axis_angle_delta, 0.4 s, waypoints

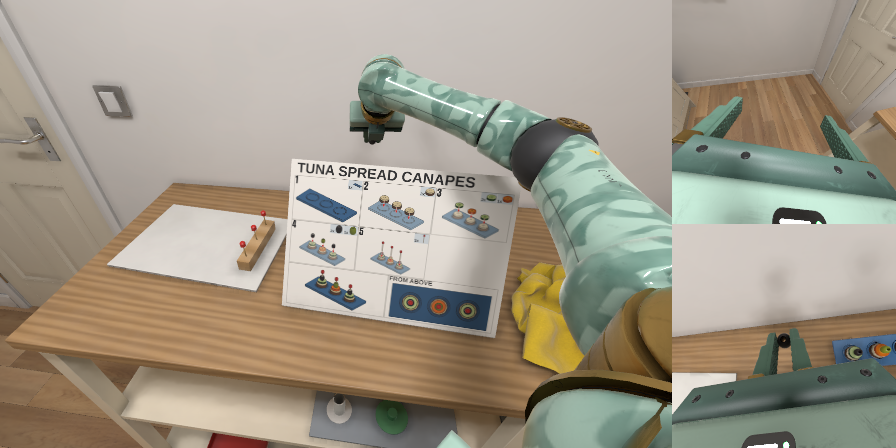R 631 -568 243, 51 -45 -74, -65 -76 1, 17. L 281 572 324, 82 39 -43, 37 -92 -12, 110. Base. Head -38 38. Camera 125 -54 535, 62 -49 -61, -62 -78 0

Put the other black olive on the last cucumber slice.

right position: -0.1 0.0 0.1; gripper: 1.5
left position: -0.1 0.1 0.0; rotation: -0.53 -0.85 -0.06 0.1
base: -5.3 -6.5 -0.2
